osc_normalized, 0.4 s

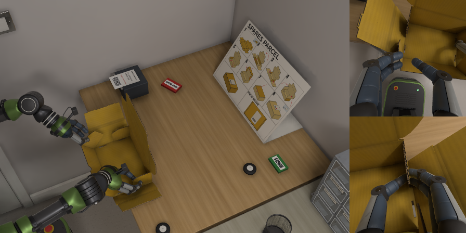R 544 -104 791, 73 -8 -68, -11 -99 0, 0, tips 0 -5 143, 12 8 144, -12 9 147. L 428 113 871, 58 -2 -81, 7 -99 8, 18, tips 0 17 143, 12 -18 145, -12 -18 145. Base. Camera 354 -854 2121, 26 57 -78, 91 -42 0

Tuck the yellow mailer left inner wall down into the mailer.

[-0.002, 0.000, 0.002, 0.000, 0.000, 0.000, 1.00, 0.000, 0.000, 0.000, 0.000, 0.000, 0.000, 0.000, 0.000, 0.000, 0.133, 0.036, -0.225, -0.027, -0.046, 0.050, 0.49, 0.000, 0.014, 0.003, 0.000, -0.010, 0.001, 0.000, -0.007, 0.001, 0.000, 0.000, 0.000]
